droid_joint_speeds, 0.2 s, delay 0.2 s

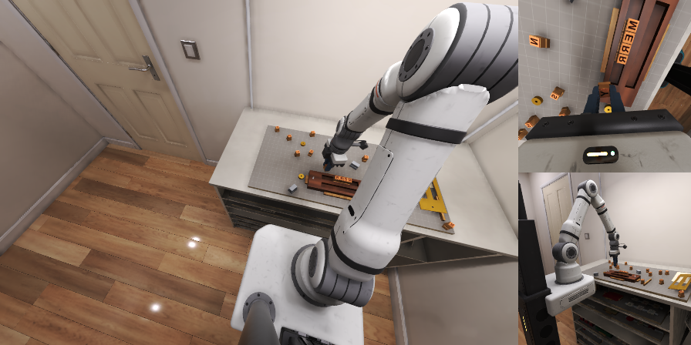R joints 2 26 124 1 30 70, 486 -10 945, 0 1 -100, -95 -31 0, 18. Torso joints 557. Base. Camera -10 168 1574, 52 14 -84, 26 -97 0

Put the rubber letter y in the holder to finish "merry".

[0.09, 0.11, 0.03, 0.00, -0.10, 0.16, 1.00, 0.000, 0.000, 0.000, 0.00]
